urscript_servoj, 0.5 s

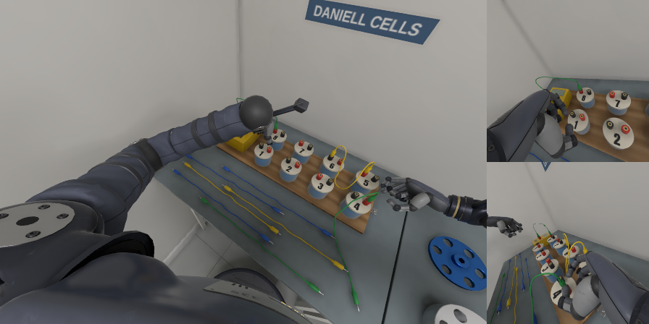R joints 26 57 -32 77 128 -65 -19, 500 -285 135, -34 78 -53, 92 40 0, 8, tips 18 30 107, 21 63 108, 6 45 63, -10 43 56, -22 42 50. L joints 52 29 -54 115 25 -101 87, 549 100 209, 11 -23 -97, -91 -42 0, 9, tips 18 -30 106, 18 -64 108, 6 -44 74, -10 -40 66, -21 -39 59. Torso joints 792. Base. Camera 119 26 645, 56 21 -80, 35 -94 0
servoj([0.4504, 0.9948, -0.5642, 1.3361, 2.2402, -1.1428, -0.3264]) # right
rq_move(232) # right
set_thumb([0.018, 0.030, 0.107]) # right
set_index([0.021, 0.063, 0.108]) # right
set_middle([0.006, 0.045, 0.063]) # right
set_ring([-0.010, 0.043, 0.056]) # right
set_little([-0.022, 0.042, 0.050]) # right
servoj([0.9014, 0.5102, -0.9367, 2.0121, 0.4367, -1.7612, 1.5132]) # left
rq_move(232) # left
set_thumb([0.018, -0.030, 0.106]) # left
set_index([0.018, -0.064, 0.108]) # left
set_middle([0.006, -0.044, 0.074]) # left
set_ring([-0.010, -0.040, 0.066]) # left
set_little([-0.021, -0.039, 0.059]) # left
set_torso([0.792])
set_base([0.000, 0.000, 0.0000])

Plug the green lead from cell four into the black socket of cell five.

servoj([0.5105, 1.1487, -0.5126, 1.3401, 2.1732, -1.2321, -0.3461]) # right
rq_move(231) # right
set_index([0.018, 0.064, 0.108]) # right
set_middle([0.006, 0.043, 0.074]) # right
set_ring([-0.010, 0.040, 0.064]) # right
set_little([-0.022, 0.040, 0.058]) # right
rq_move(233) # left
set_middle([0.006, -0.043, 0.074]) # left
set_little([-0.022, -0.039, 0.059]) # left
set_base([0.000, 0.000, 0.0002])
